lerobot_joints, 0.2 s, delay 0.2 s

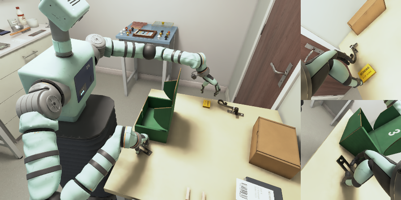R joints 26 56 -34 133 71 -77 22, 381 -154 0, 12 -7 -99, 50 87 0, 12, tips 15 22 91, 15 55 92, 5 38 54. L joints 74 41 -49 60 79 -71 40, 700 203 84, 0 0 -100, -98 20 0, 57, tips 13 -4 104, 18 -74 105, 3 -74 105. Torso joints 239. Base. Camera 461 -621 677, -8 77 -63, 99 12 1
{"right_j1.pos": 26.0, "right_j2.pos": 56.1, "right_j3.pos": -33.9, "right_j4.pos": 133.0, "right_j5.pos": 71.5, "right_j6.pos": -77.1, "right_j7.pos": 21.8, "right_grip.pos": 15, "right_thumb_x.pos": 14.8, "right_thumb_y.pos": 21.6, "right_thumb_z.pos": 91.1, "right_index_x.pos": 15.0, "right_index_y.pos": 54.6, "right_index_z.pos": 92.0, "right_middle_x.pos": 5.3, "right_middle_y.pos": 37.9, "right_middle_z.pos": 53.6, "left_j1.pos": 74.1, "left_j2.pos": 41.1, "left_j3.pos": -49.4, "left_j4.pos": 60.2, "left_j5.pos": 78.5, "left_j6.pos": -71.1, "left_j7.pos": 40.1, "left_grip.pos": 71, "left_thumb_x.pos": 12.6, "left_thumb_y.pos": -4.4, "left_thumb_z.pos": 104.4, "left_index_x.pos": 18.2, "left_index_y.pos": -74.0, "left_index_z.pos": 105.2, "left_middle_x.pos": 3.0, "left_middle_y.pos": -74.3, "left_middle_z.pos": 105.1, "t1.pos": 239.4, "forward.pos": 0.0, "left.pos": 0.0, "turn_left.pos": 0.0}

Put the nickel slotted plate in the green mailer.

{"right_j1.pos": 29.6, "right_j2.pos": 58.8, "right_j3.pos": -32.7, "right_j4.pos": 135.8, "right_j5.pos": 76.3, "right_j6.pos": -79.8, "right_j7.pos": 25.9, "right_grip.pos": 0, "right_thumb_x.pos": 15.3, "right_thumb_y.pos": 30.5, "right_thumb_z.pos": 87.1, "right_index_x.pos": 16.7, "right_index_y.pos": 43.6, "right_index_z.pos": 87.0, "right_middle_x.pos": 5.3, "right_middle_y.pos": 37.9, "right_middle_z.pos": 53.5, "left_j1.pos": 71.3, "left_j2.pos": 38.1, "left_j3.pos": -50.4, "left_j4.pos": 57.5, "left_j5.pos": 74.3, "left_j6.pos": -65.7, "left_j7.pos": 38.7, "left_grip.pos": 67, "left_thumb_x.pos": 12.6, "left_thumb_y.pos": -6.4, "left_thumb_z.pos": 104.4, "left_index_x.pos": 18.2, "left_index_y.pos": -72.9, "left_index_z.pos": 105.2, "left_middle_x.pos": 3.0, "left_middle_y.pos": -72.3, "left_middle_z.pos": 105.1, "t1.pos": 239.4, "forward.pos": -0.1, "left.pos": 0.2, "turn_left.pos": 0.0}
